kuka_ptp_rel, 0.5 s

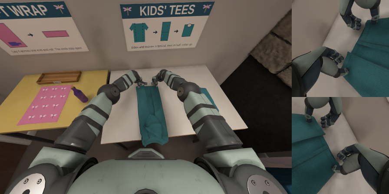R joints 88 -5 19 32 8 -26 -28, 690 -80 26, -9 -3 -100, 92 38 -10, 30, tips 12 18 104, 17 60 105, 4 61 105, -11 61 102. L joints 85 -8 38 28 30 -17 -38, 682 53 25, -10 2 -99, -97 20 11, 30, tips 12 -18 104, 18 -60 105, 3 -60 105, -11 -61 102. Torso joints 756. Base. Head 0 56. Camera 128 0 677, 55 0 -83, 0 -100 0

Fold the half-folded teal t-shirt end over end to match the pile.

R: PTP_REL {A1 -5.73, A2 -1.49, A3 -1.32, A4 -9.23, A5 -0.66, A6 -3.45, A7 0.09}
R: GRIP(29.8)
L: PTP_REL {A1 -4.91, A2 -2.96, A3 -4.63, A4 -9.12, A5 -2.31, A6 -4.71, A7 1.32}
